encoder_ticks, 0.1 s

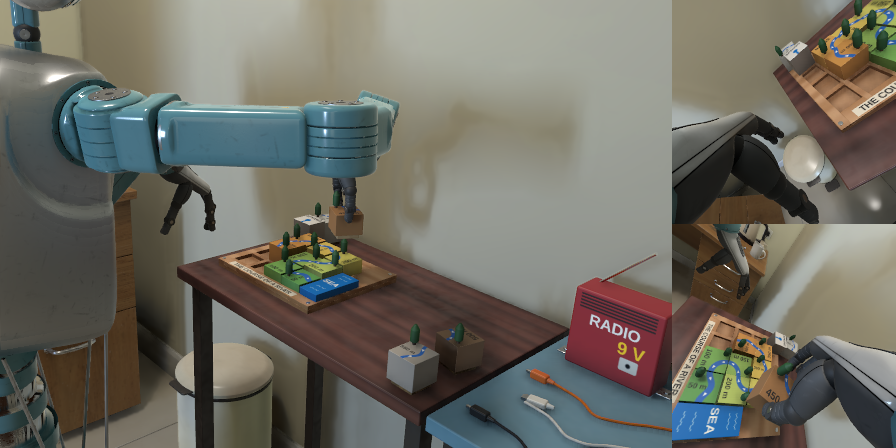R joints 111 67 -102 101 108 -51 -26, 536 -282 155, 1 -1 -100, 58 81 0, 30, tips 15 16 124, 15 77 125, 7 45 63. L joints 27 -11 -32 121 -18 -115 22, 435 43 58, -17 0 -99, -99 0 17, 96, tips 15 12 123, 21 -106 124, 4 -106 125. Torso joints 215. Base. Camera -431 -1052 559, 73 60 -33, 64 -76 5
3316,2807,883,3199,3275,1467,1749,30,15,16,124,15,77,125,7,45,63,2355,1919,1686,3423,1846,739,2301,96,15,12,123,21,-106,124,4,-106,125,215,0,0,2048

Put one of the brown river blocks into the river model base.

3304,2764,901,3264,3292,1456,1721,16,16,32,121,17,60,122,7,45,63,2355,1919,1686,3424,1846,738,2301,96,15,12,123,21,-106,124,4,-106,125,215,0,0,2048
